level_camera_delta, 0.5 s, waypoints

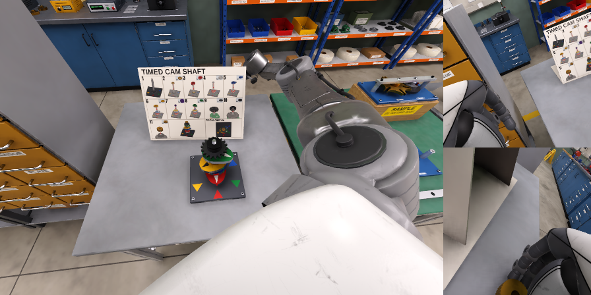R 48 597 773, 1 100 0, -100 1 9, 34, tips 14 25 134, 25 75 135, 6 75 135, -11 44 67. L -511 247 45, 22 97 4, 17 0 -98, 34, tips 14 -16 125, 16 -86 126, 7 -47 80, -11 -44 71. Base. Head -37 53. Camera 615, 0 80 60, 100 0 0

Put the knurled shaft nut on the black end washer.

R501491500500500500485t502530491i498484496m499484495r500502494 L500500500500500500499t499500500i500500501m500500500r500500500 B500500500
